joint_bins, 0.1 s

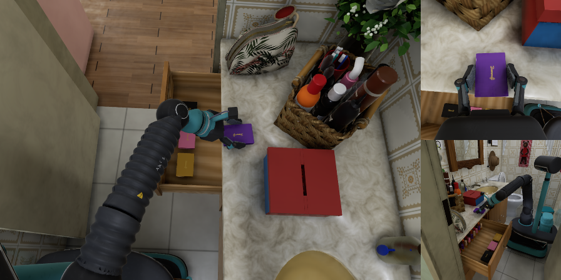R joints -72 18 84 -51 64 -98, 402 546 276, 76 10 -64, 13 -99 0, 62. Torso joints 89. Camera 300 218 1062, 3 36 -93, 100 3 4

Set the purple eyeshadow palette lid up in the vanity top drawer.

128 128 126 129 129 127 135 128
